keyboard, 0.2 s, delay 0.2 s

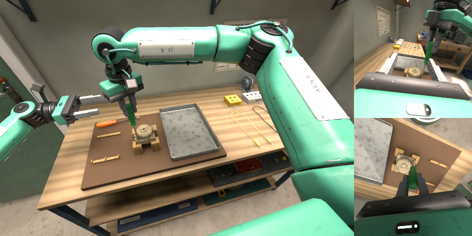R -160 320 382, -1 100 1, -70 0 -71, 21. L -291 324 421, 97 -2 26, 26 0 -97, 75. Base. Camera 583, 0 68 73, 100 0 0

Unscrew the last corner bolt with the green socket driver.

R> q1 x21
